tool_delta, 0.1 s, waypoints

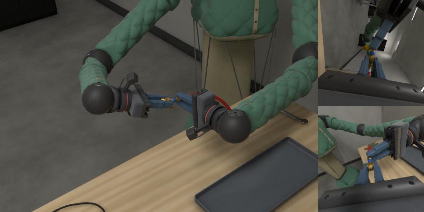R -12 674 917, 90 32 31, 33 -1 -94, 15. L 32 674 927, -63 11 77, -5 -99 10, 15. Camera 1663, -3 60 80, 100 5 0

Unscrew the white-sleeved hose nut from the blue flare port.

R499501499499500500485 L500500503500499500512
